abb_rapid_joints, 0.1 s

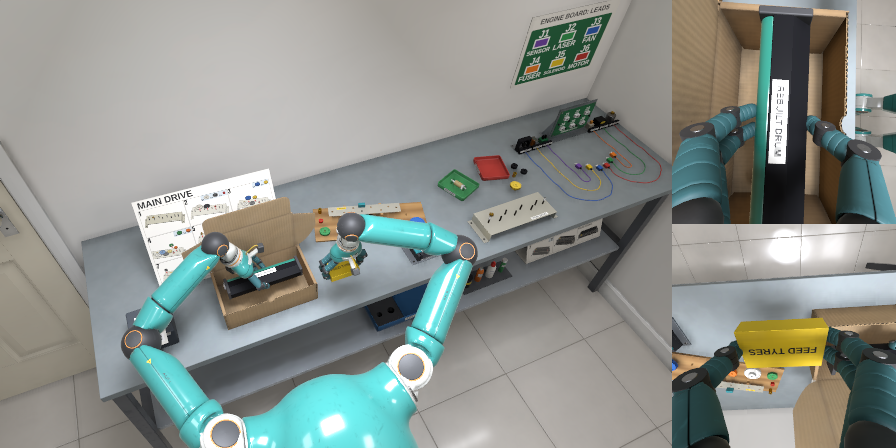R joints 141 83 -71 117 111 -100 -22, 458 -205 166, 19 1 -98, 0 100 1, 83, tips 0 -52 146, 12 48 146, -12 48 146. L joints 120 55 -60 88 -72 82 -116, 559 11 97, 0 -46 -89, -100 -1 0, 49, tips 0 31 145, 12 -36 146, -12 -35 146. Torso joints 297. Base. Camera -315 150 1345, 60 -26 -76, -39 -92 1
T_ROB_R: MoveAbsJ [140.8,83.2,-70.9,116.8,111.1,-99.9,-22.3], vmax, fine, tool0;
T_ROB_R: g_MoveTo 83.3;
T_ROB_R: Set_thumb [0.0,-52.2,145.5];
T_ROB_R: Set_index [11.5,48.1,146.5];
T_ROB_R: Set_middle [-11.5,48.2,146.5];
T_ROB_L: MoveAbsJ [120.2,54.6,-59.7,88.5,-72.2,81.9,-116.1], vmax, fine, tool0;
T_ROB_L: g_MoveTo 48.9;
T_ROB_L: Set_thumb [0.0,30.7,145.3];
T_ROB_L: Set_index [11.5,-35.8,146.3];
T_ROB_L: Set_middle [-11.5,-34.7,146.4];
Set_torso [296.7];
Set_base [0.0,0.0,0.0];

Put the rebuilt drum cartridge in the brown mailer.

T_ROB_R: MoveAbsJ [140.5,83.3,-71.0,117.0,110.9,-99.6,-22.3], vmax, fine, tool0;
T_ROB_R: g_MoveTo 68.2;
T_ROB_R: Set_thumb [0.0,-32.2,144.6];
T_ROB_R: Set_index [11.5,32.0,145.6];
T_ROB_R: Set_middle [-11.5,32.0,145.6];
T_ROB_L: MoveAbsJ [116.1,55.0,-60.6,91.1,-74.7,78.4,-116.4], vmax, fine, tool0;
T_ROB_L: g_MoveTo 34.5;
T_ROB_L: Set_thumb [0.0,13.2,140.4];
T_ROB_L: Set_index [11.5,-21.5,143.5];
T_ROB_L: Set_middle [-11.5,-19.4,143.5];
Set_torso [298.8];
Set_base [0.0,-0.2,0.0];
